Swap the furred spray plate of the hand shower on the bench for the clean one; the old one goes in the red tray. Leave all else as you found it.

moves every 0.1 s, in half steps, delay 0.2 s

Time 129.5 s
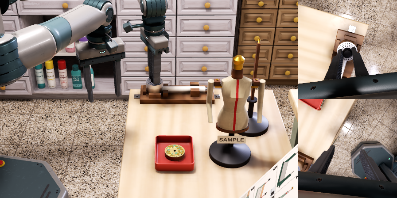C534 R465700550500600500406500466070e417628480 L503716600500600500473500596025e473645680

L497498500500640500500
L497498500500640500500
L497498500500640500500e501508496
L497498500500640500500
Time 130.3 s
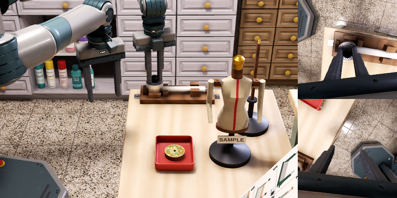C534 R465700550500600500406500466070e417628480 L503716600500600500598500518025e474648680

L497498500500640500500
L497498500500642500500
L497498500500642500500e501508496
L497498500500640500500
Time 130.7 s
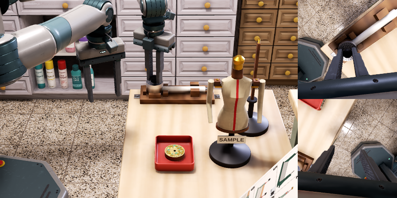C534 R465700550500600500406500466070e417628480 L503716600500600500579500439025e474650680

L497498500500640500500
L497498500500640500500e501504493
L497498500500642500500
L500498500500642500500
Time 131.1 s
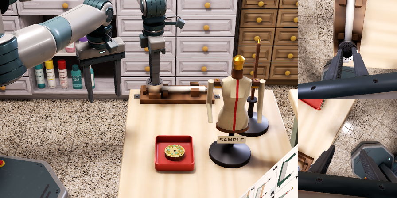C534 R465700550500600500406500466070e417628480 L503716600500600500509500400025e474651680

L500498500500618500500
L499498499500574500500
hold
hold
